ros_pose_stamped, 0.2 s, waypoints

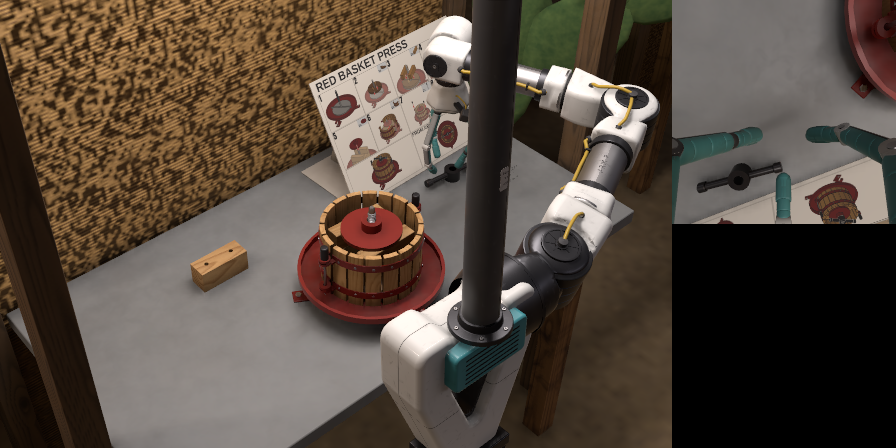R 547 -485 141, -1 1 -100, 76 65 0, 49, tips 0 -31 200, 27 15 200, -27 15 199. Base. Camera -600 707 1422, 59 -46 -66, -63 -78 -1
pose: {position: {x: 0.5472, y: -0.4846, z: 0.1415}, orientation: {x: -0.420, y: -0.908, z: -0.004, w: 0.007}}
gripper: {position: 0.0485}
thumb: {thumb_x: 0.0000, thumb_y: -0.0305, thumb_z: 0.1997}
index: {index_x: 0.0266, index_y: 0.0155, index_z: 0.1998}
middle: {middle_x: -0.0269, middle_y: 0.0149, middle_z: 0.1994}
base: {forward: 0.0000, left: 0.0000, turn_left: 0.000}

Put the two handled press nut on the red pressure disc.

pose: {position: {x: 0.5791, y: -0.5339, z: 0.1087}, orientation: {x: -0.575, y: -0.818, z: 0.002, w: 0.000}}
gripper: {position: 0.0484}
thumb: {thumb_x: 0.0000, thumb_y: -0.0306, thumb_z: 0.1997}
index: {index_x: 0.0266, index_y: 0.0154, index_z: 0.1998}
middle: {middle_x: -0.0267, middle_y: 0.0147, middle_z: 0.1994}
base: {forward: 0.0002, left: -0.0001, turn_left: 0.000}
